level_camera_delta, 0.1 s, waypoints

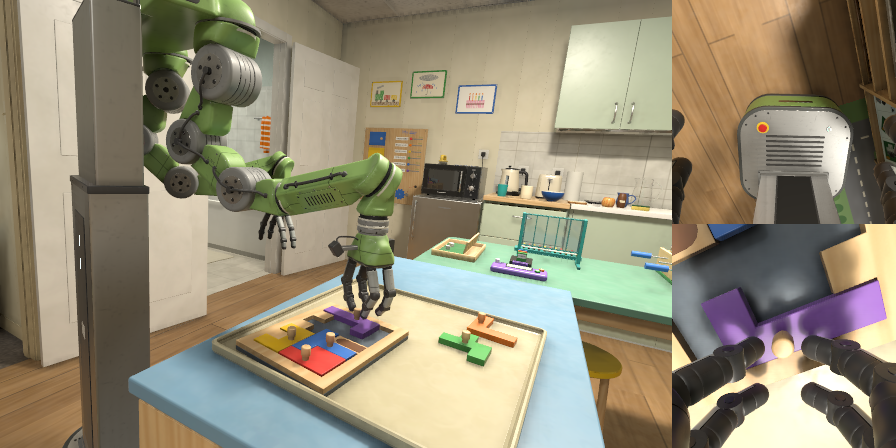R 80 280 695, 0 100 0, -52 0 86, 23, tips 18 -20 147, 18 20 146, -18 19 147, -18 -19 147. L -182 283 1237, 0 100 0, 66 0 -76, 126, tips 18 74 147, 18 -74 147, -18 -74 147, -18 74 147. Base. Camera 331, 1 17 99, 100 -7 0

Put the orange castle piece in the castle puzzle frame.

R504483501500499500501i500500500m500500500r500500500 L500500500500500500500 B500500500
